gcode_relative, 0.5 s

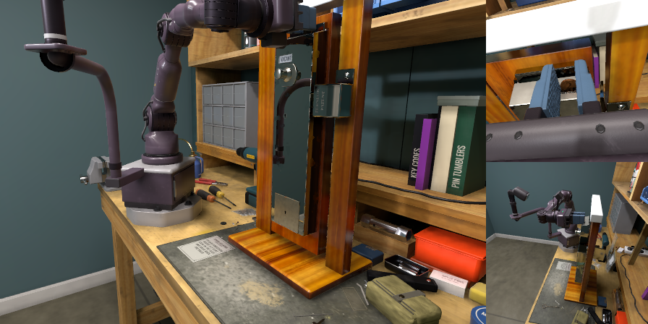R 428 -276 517, 70 71 7, 71 -70 0, 20. Camera 428 -892 368, -18 96 -20, 98 18 1

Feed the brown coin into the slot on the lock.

G91 G1 X0.0 Y0.0 Z0.0 A0.0 B0.0 C0.0 S30.3
